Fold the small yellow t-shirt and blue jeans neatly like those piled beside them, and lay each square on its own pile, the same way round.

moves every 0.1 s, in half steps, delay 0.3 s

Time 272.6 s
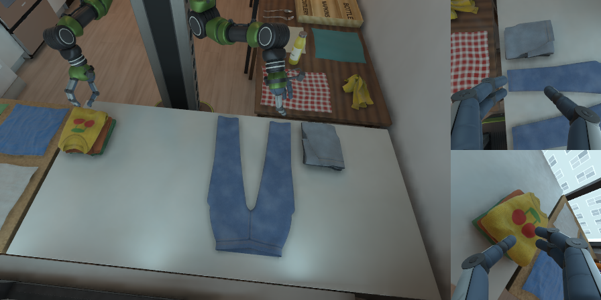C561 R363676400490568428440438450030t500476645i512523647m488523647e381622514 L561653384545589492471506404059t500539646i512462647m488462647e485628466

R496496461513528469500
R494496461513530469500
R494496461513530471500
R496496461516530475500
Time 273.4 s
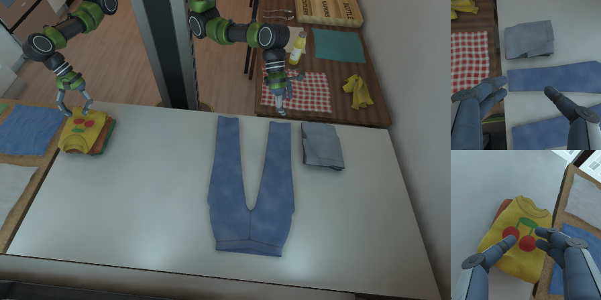C561 R362675386493582443410471469030t500476645i512523647m488523647e377627495 L561653384546589492471506404059t500539646i512462647m488462647e485628466

R496500459525526486500
R496500459525524486500
R496502459525524486500
R496502459525524486500
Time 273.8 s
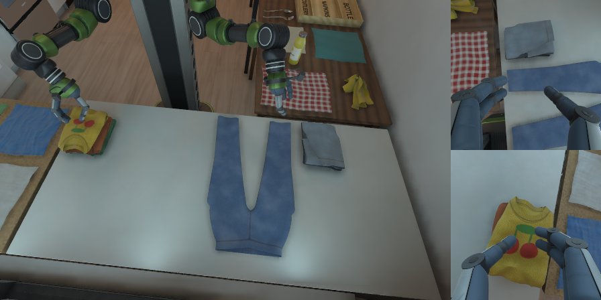C561 R361676379493590457403483480030t500476645i512523647m488523647e373629483 L561653384546589492471506404059t500539646i512462647m488462647e485628466

R496502461525524488500
R495502465527522490500
R495502465529518491500
R495502467531512493500
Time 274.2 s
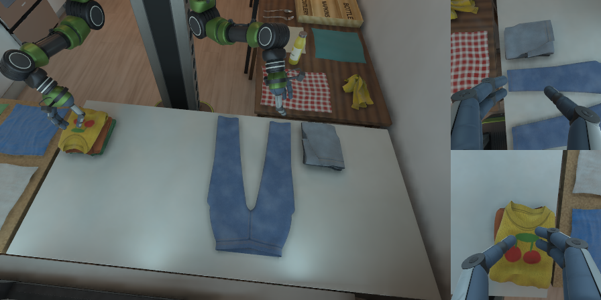C561 R361676373495596472401493493030t500476645i512523647m488523647e369628470 L561653384546589492471506404059t500539646i512462647m488462647e485628466

R495502467535508495500
R497502470534506497500
R497502470534506497500
R497502472534504497500
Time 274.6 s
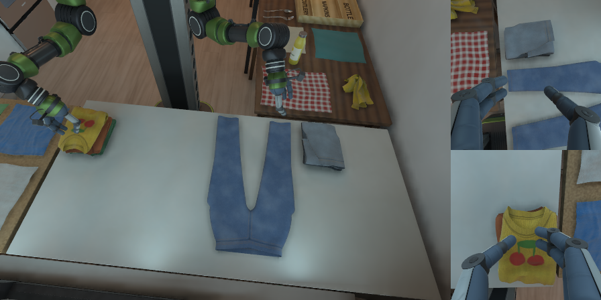C561 R360677367499599488400499503030t500476645i512523647m488523647e366625457 L561653384546589492471506404059t500539646i512462647m488462647e485628466

R496502474532504497500
R498502478530504497500
R498502480528504499500
R498502480526504498500
